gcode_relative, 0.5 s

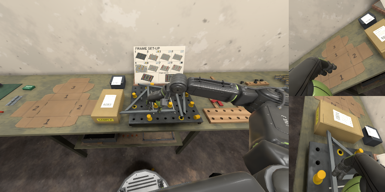R 423 -130 945, -8 -8 -99, 66 75 -12, 36, tips 15 21 124, 23 72 126, 6 72 125, -10 40 66, -21 40 59. L 302 431 1178, 0 0 -100, -100 0 0, 96, tips 15 12 123, 21 -106 124, 4 -106 125, -13 -107 122, -28 -104 102. Base. Head -10 45. Camera 101 -13 1389, 70 -12 -71, -18 -98 0

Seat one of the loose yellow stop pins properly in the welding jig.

T1 G91 G1 X-4.4 Y26.2 Z-44.4 A-3.2 B-2.7 C2.7 S36.0
T2 G91 G1 X0.2 Y0.3 Z-0.2
